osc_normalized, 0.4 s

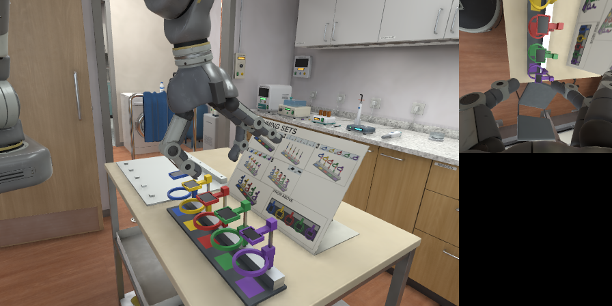R 309 -500 267, 24 -6 -97, 94 -25 25, 60, tips 0 -43 166, 30 125 157, 0 40 169, -30 125 157. Base. Camera -36 -833 431, 72 63 -29, 67 -74 5

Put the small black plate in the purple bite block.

done
